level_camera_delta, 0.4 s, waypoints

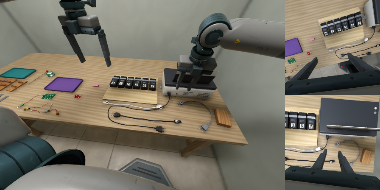R 210 336 358, 3 99 14, 98 0 -20, 47. L -221 224 416, 0 100 0, 97 0 -25, 128. Camera 516, 0 74 67, 100 0 0

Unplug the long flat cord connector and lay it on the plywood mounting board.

R469592557527491495501 L501500500500500500500
